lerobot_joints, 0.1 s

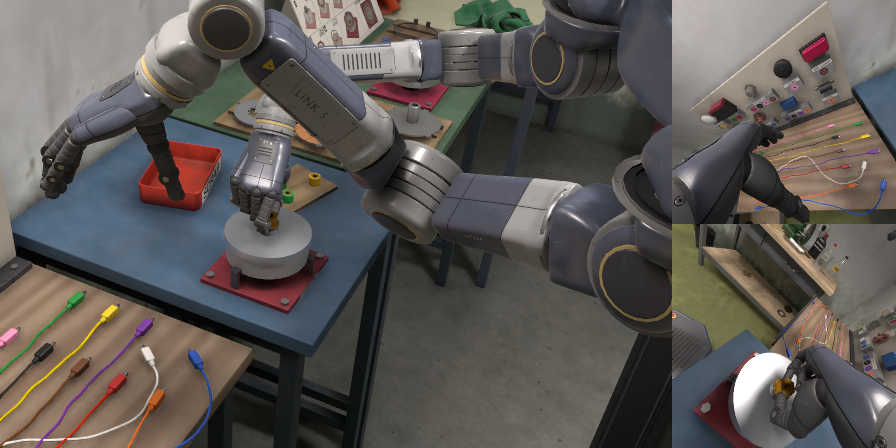R joints 63 65 -89 83 99 -72 -67, 466 -229 93, 0 0 -100, 16 99 0, 9, tips 18 29 107, 18 63 108, 6 44 64, -10 41 57, -21 41 52. L joints -44 74 40 81 -48 -98 -12, 589 66 338, 0 0 -100, -100 0 0, 96, tips 15 12 123, 21 -106 124, 4 -106 125, -13 -107 122, -28 -104 102. Torso joints 627. Base. Camera 351 742 803, 1 -81 -58, -99 -8 9
{"right_j1.pos": 62.8, "right_j2.pos": 65.3, "right_j3.pos": -88.6, "right_j4.pos": 82.8, "right_j5.pos": 98.7, "right_j6.pos": -71.7, "right_j7.pos": -67.0, "right_grip.pos": 10, "right_thumb_x.pos": 18.3, "right_thumb_y.pos": 29.3, "right_thumb_z.pos": 106.9, "right_index_x.pos": 17.7, "right_index_y.pos": 63.1, "right_index_z.pos": 108.2, "right_middle_x.pos": 6.4, "right_middle_y.pos": 44.1, "right_middle_z.pos": 64.0, "right_ring_x.pos": -9.5, "right_ring_y.pos": 41.0, "right_ring_z.pos": 57.0, "right_little_x.pos": -21.4, "right_little_y.pos": 40.8, "right_little_z.pos": 52.1, "left_j1.pos": -43.5, "left_j2.pos": 74.2, "left_j3.pos": 39.8, "left_j4.pos": 81.0, "left_j5.pos": -47.9, "left_j6.pos": -97.6, "left_j7.pos": -12.5, "left_grip.pos": 100, "left_thumb_x.pos": 15.1, "left_thumb_y.pos": 12.0, "left_thumb_z.pos": 123.1, "left_index_x.pos": 21.1, "left_index_y.pos": -105.6, "left_index_z.pos": 124.2, "left_middle_x.pos": 4.0, "left_middle_y.pos": -106.2, "left_middle_z.pos": 125.3, "left_ring_x.pos": -12.5, "left_ring_y.pos": -106.9, "left_ring_z.pos": 121.5, "left_little_x.pos": -28.1, "left_little_y.pos": -104.4, "left_little_z.pos": 102.2, "t1.pos": 627.3, "forward.pos": 0.0, "left.pos": 0.0, "turn_left.pos": 0.0}

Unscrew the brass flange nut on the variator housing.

{"right_j1.pos": 50.9, "right_j2.pos": 68.6, "right_j3.pos": -86.7, "right_j4.pos": 68.7, "right_j5.pos": 106.0, "right_j6.pos": -87.7, "right_j7.pos": -95.4, "right_grip.pos": 0, "right_thumb_x.pos": 19.3, "right_thumb_y.pos": 49.3, "right_thumb_z.pos": 95.9, "right_index_x.pos": 21.7, "right_index_y.pos": 42.1, "right_index_z.pos": 95.2, "right_middle_x.pos": 6.4, "right_middle_y.pos": 44.8, "right_middle_z.pos": 62.7, "right_ring_x.pos": -10.5, "right_ring_y.pos": 41.9, "right_ring_z.pos": 56.4, "right_little_x.pos": -21.3, "right_little_y.pos": 41.5, "right_little_z.pos": 51.3, "left_j1.pos": -43.5, "left_j2.pos": 74.4, "left_j3.pos": 39.8, "left_j4.pos": 80.8, "left_j5.pos": -47.9, "left_j6.pos": -97.6, "left_j7.pos": -12.4, "left_grip.pos": 100, "left_thumb_x.pos": 15.1, "left_thumb_y.pos": 12.0, "left_thumb_z.pos": 123.1, "left_index_x.pos": 21.1, "left_index_y.pos": -105.6, "left_index_z.pos": 124.2, "left_middle_x.pos": 4.0, "left_middle_y.pos": -106.2, "left_middle_z.pos": 125.3, "left_ring_x.pos": -12.5, "left_ring_y.pos": -106.9, "left_ring_z.pos": 121.5, "left_little_x.pos": -28.1, "left_little_y.pos": -104.4, "left_little_z.pos": 102.2, "t1.pos": 626.7, "forward.pos": 0.0, "left.pos": -0.2, "turn_left.pos": 0.0}
